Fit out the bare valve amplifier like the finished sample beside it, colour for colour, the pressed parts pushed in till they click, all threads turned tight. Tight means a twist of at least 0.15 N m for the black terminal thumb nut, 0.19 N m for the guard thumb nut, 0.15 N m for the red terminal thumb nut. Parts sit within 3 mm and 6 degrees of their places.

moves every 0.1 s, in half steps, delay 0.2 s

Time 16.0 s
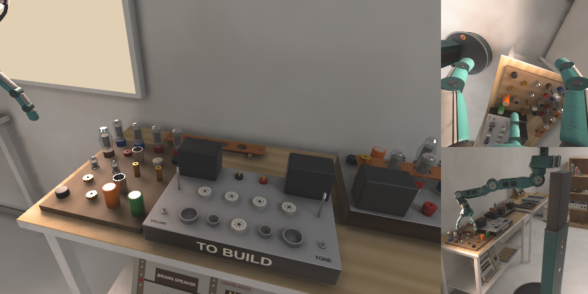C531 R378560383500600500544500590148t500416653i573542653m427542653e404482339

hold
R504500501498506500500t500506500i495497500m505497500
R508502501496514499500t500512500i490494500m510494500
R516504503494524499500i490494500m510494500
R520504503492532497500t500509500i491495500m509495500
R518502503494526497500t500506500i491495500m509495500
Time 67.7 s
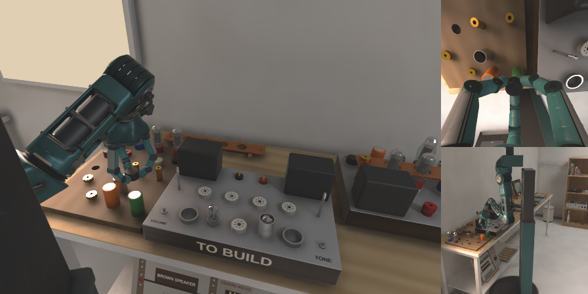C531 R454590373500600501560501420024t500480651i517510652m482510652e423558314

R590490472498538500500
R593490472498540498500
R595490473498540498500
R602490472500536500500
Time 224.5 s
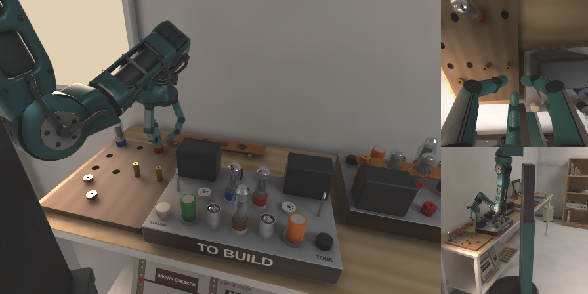C531 R463582401500600500570500428028t500478653i519511652m480511653e440539334

R498546500
R500532500
R500518500
R500508500
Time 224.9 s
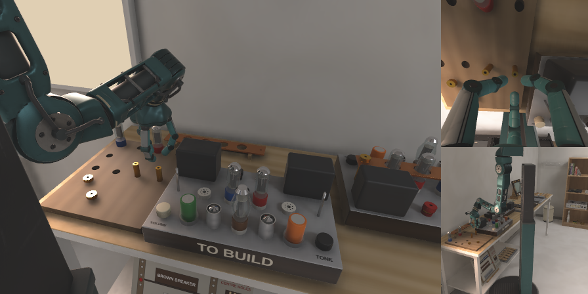C531 R459595401500600500576500435028t500478653i519511652m480511653e439539333

hold
hold
hold
R500510500
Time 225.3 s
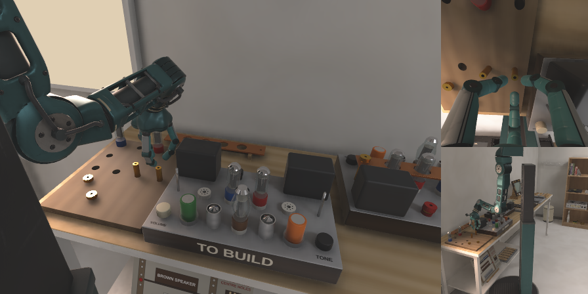C531 R459597401500600500575500434028t500478653i519511652m480511653e438539333

R500524500
R500540500
R500546500t500503500i498499500m503498500
R500538500t500505500i496498500m505497500
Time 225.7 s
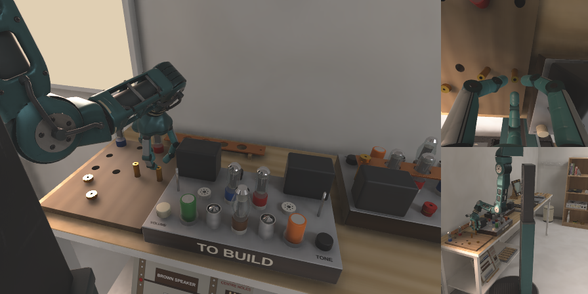C531 R459601401500600500575500434028t500478653i519511652m480511653e438539333

R500524500t500505500
Rt500505500i496498500m505497500
R500502500t500505500i496498500m505497500
Rt500505500i496498500m505497500
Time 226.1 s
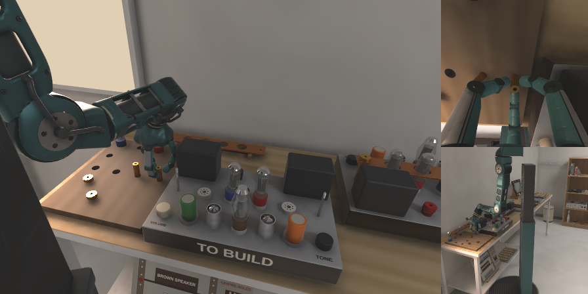C531 R459608401500600500575500434019t500482653i516509652m485509653e439539334

Rt500505500i496498500m505497500
Rt500501499i499499499m502499498
Rt500505497i494496496m507496495
Rt500509495i488493493m512493492
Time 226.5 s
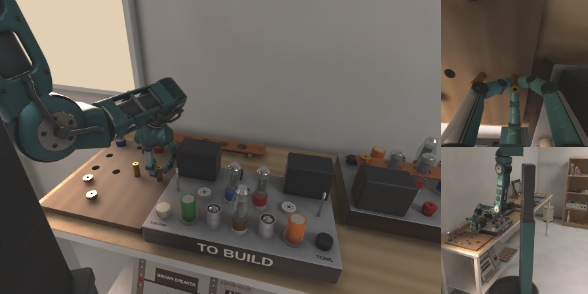C531 R459608401500600500575500434012t500486653i514508653m488507654e439539334

Rt500511494i486492492m514492491
R500498500m514492493
R500488500
R500476500m513493493
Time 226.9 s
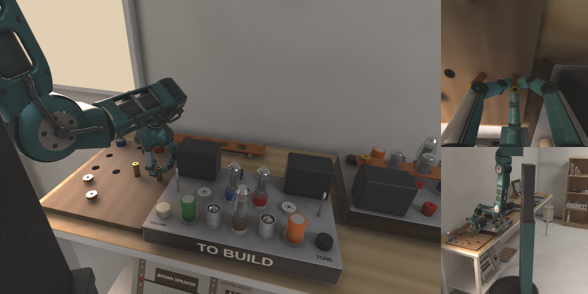C531 R459608401500600500575500434010t500487652i513507652m489506652e439539334

R496456499
R494434499500504500500
R501414494500516500500
R510404487500526500500
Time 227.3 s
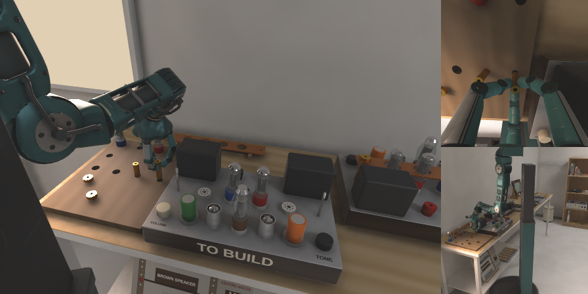C531 R459601401500600500575500434010t500487652i513507652m489506652e438539333

R521404483500534500500
R529414480500536500500
R538426480498538502500
R546434479498538502500
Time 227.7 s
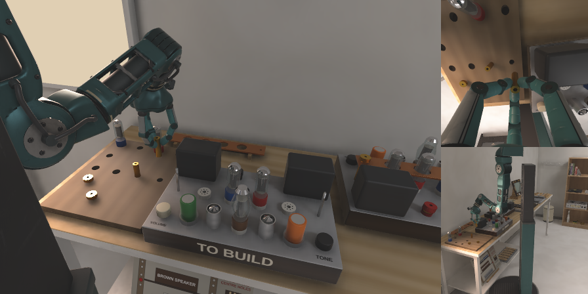C531 R462581398500600501560500420010t500487652i513507652m489506652e437540331

R556448477500538500500
R565460476500538498500
R571472473498538500500
R577482472498538500500
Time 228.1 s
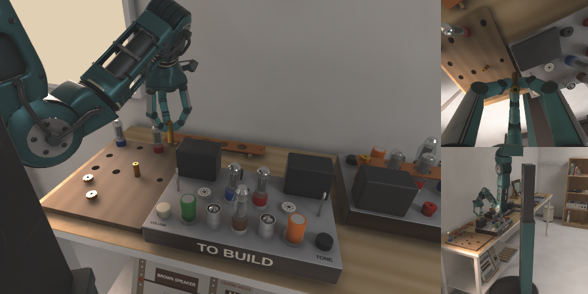C531 R472568393500600501535501406010t500487652i513507652m489506652e439539332

R582488470500538500500
R582492470500540498500
R584494471498538498500
R584494471498538500500
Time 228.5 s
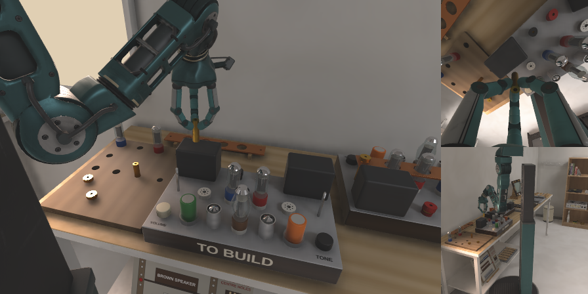C531 R489564387499600501507501400010t500487652i513507652m489506652e444539333

R584494469500538500500
R586496469500538498500
R586498469498538498500
R584498469498538498500
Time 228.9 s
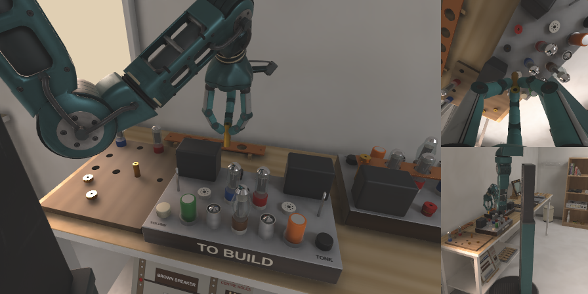C531 R507563380499600500478500402010t500487652i513507652m489506652e452537335

R584498467500538498500
R584500467500538498500
R582504466500538500500
R581508464500540500500
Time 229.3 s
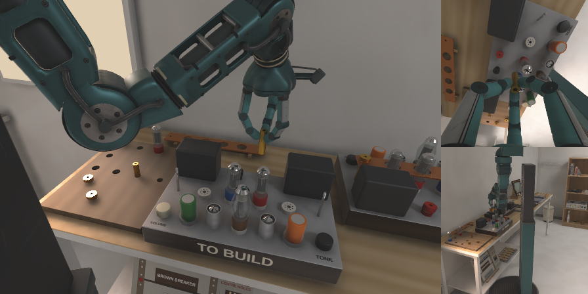C531 R526563373500600500451500413010t500487652i513507652m489506652e461534335

R581512462498540498500
R579516464498538498500
R572522467500534498500
R564528470500530498500
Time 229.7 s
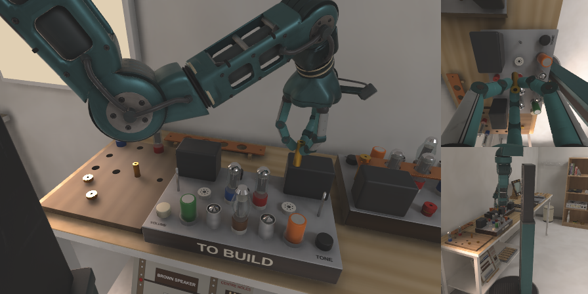C531 R543565365499600500428499431010t500487652i513507652m489506652e470531335

R546532477500524498500
R530532487500516498500
R515526494498508498500
R504518499
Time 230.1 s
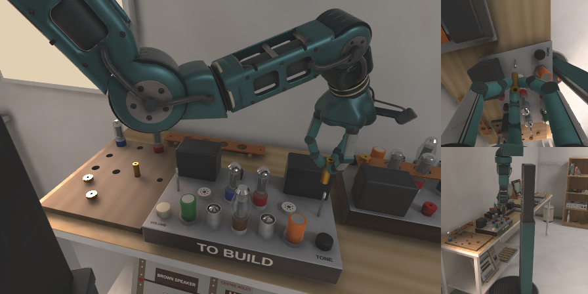C531 R555572359500600500415500447010t500487652i513507652m489506652e477527334

R498510500
hold
hold
hold
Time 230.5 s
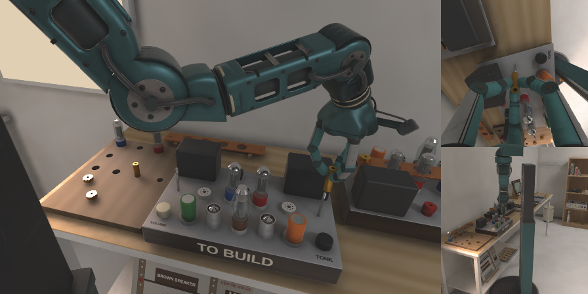C531 R557575358500600500414500449010t500487652i513507652m489506652e478526334

hold
R498502502
R498506500
R498510500
R498512500t501509496i487491492m514494492
R498512500
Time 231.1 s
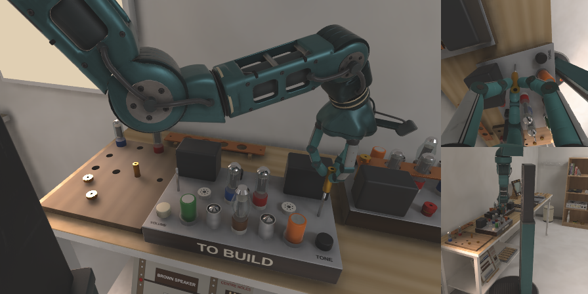C531 R556576358500600500414500449010t500487652i513507652m489506652e477527334

R500512500
R500518500i487491492m513494492
R500526500i487491492m513494492
R500532500i487491492m513494492
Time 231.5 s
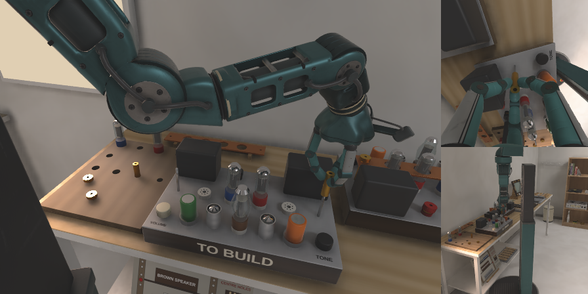C531 R556579358500600500414500449010t500487652i513507652m489506652e477527334

R498536500i488491493m513494493
R500532500i488491493m513494493
R500530500i488491493m513494493
R500530500i488491493m513494493
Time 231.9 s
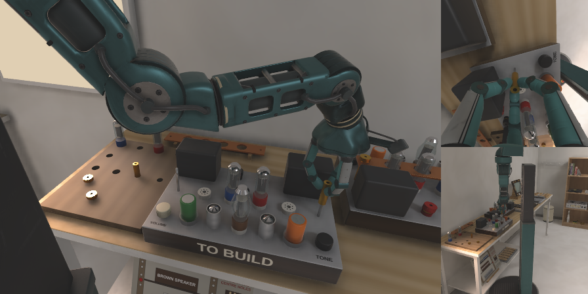C531 R556585358500600499414500449010t500487652i513507651m489506652e477527334

R500528500t501510495i488491493m513494493
R500522500t501510495i488491493m513494493
R500512500t501510495i488491492m513494492
R500508500t501510495i488491492m513494493
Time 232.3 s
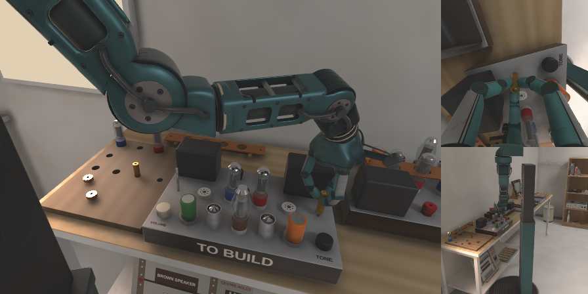C531 R556592358500600500414500449010t500487652i513507652m489506652e477527334

R500506500t501510495i488491492m513494493
R498504500t501510495i488491493m513494493
Rt501510495i488491493m513494493
Rt501510495i488491493m513494493
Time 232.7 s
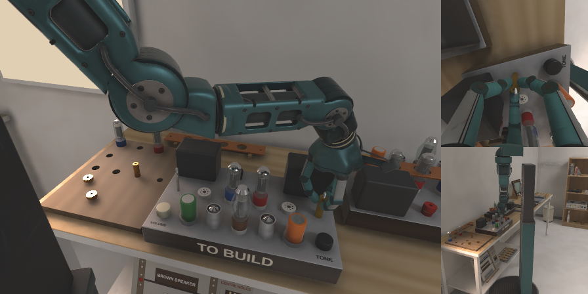C531 R556594358500600500414500449010t500487652i513507651m489506652e478527334

R500500500t501510495i488491493m513494493
Rt501507497i491493495m510495495
Rt500502499i497498498m503498498
Rt500499500i501500500m499500500
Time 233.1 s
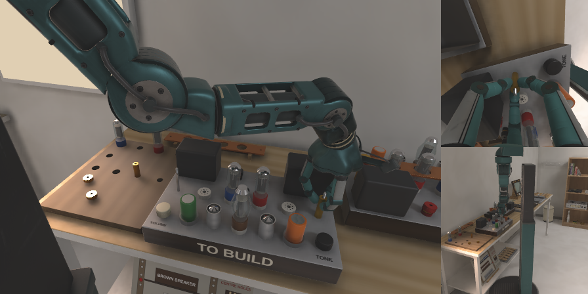C531 R556594358500600500414500449010t500487652i513507652m489506652e477527334

Rt500499500m499501500
Rt500498500i501501500m499501500
Rt500498500i502501500m498501500
Rt500494500i504503500m495503500
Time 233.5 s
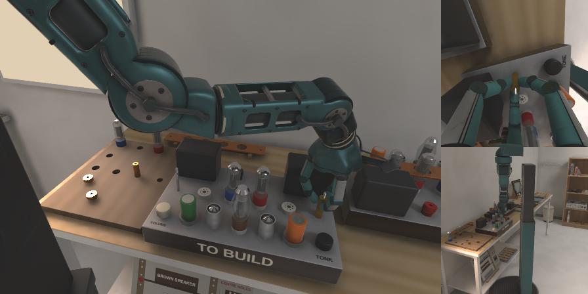C531 R556594358500600500414500449014t500485652i514508652m488507652e477527334

Ri505503500m495503500
Ri503501500
hold
hold
hold
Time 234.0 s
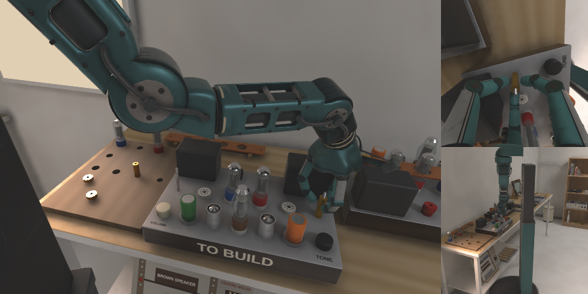C531 R556594358500600500414500448024t500480652i519511652m483510652e477527334

R500490500
R500476500
R498454500
R496436501t500497500i502501500m497502500
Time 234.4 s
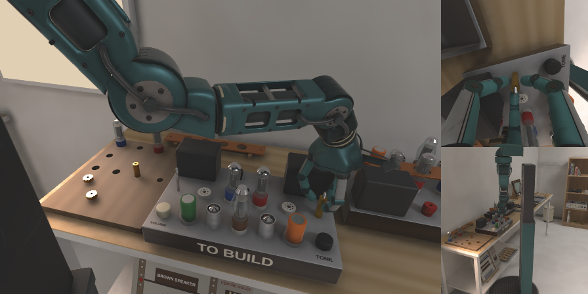C531 R556593358500600500414500448025t500479652i519511652m482510652e477527334

R479434515500494500500t500491500i507504500m492504500
R459444530500486502500
R434458544500478502500
R418470558500474500500
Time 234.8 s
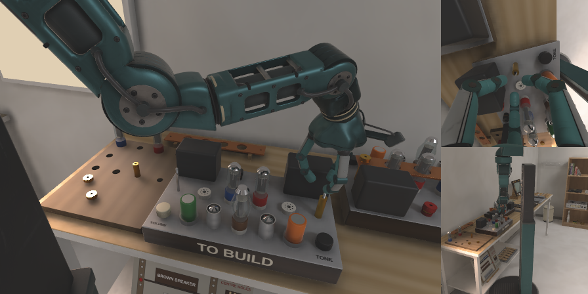C531 R553580360501600500416501446034t500474652i522513652m478513652e475528334

R409482563500472500500
R407488564500470502500
R405492564500470502500
R405496562500472502500
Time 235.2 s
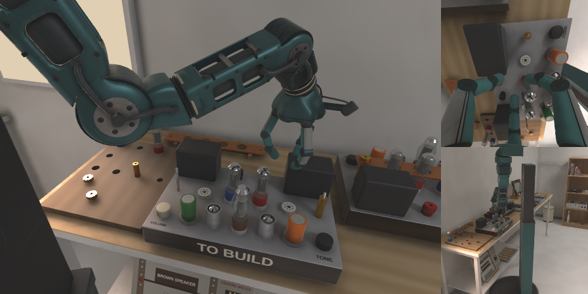C531 R536574373501600500428501431042t500471652i525515652m475515652e465533336

R405498560502472502500
R403498560502472502500
R401500561500472502500
R403502560500474500500
